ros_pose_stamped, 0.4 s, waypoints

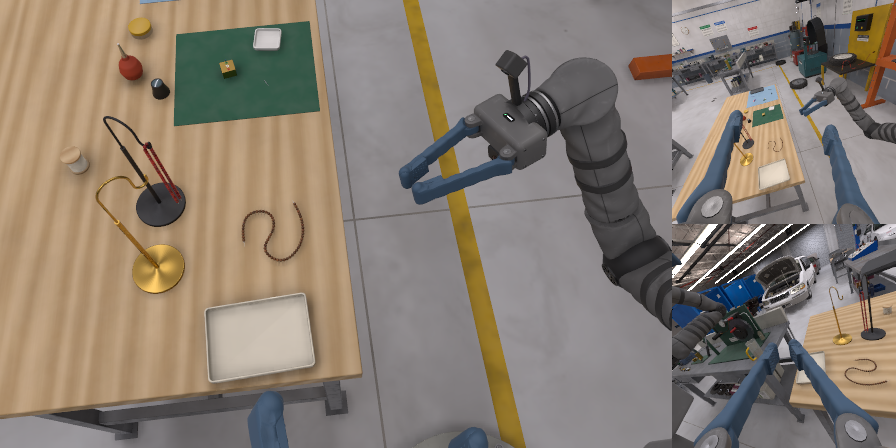R 518 -127 1187, 22 97 -13, 93 -25 -28, 16. L 328 139 1423, 71 -64 -29, -70 -62 -36, 124. Camera 316 167 1791, 34 -27 -90, -66 -75 -3
right_pose: {position: {x: 0.5182, y: -0.1270, z: 1.1868}, orientation: {x: -0.648, y: -0.381, z: -0.453, w: 0.480}}
right_gripper: {position: 0.0164}
left_pose: {position: {x: 0.3280, y: 0.1386, z: 1.4233}, orientation: {x: 0.682, y: -0.424, z: 0.587, w: 0.101}}
left_gripper: {position: 0.1240}

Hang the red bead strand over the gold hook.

right_pose: {position: {x: 0.6607, y: -0.0488, z: 1.1371}, orientation: {x: -0.674, y: -0.346, z: -0.525, w: 0.387}}
left_pose: {position: {x: 0.3280, y: 0.1386, z: 1.4233}, orientation: {x: 0.682, y: -0.425, z: 0.587, w: 0.102}}
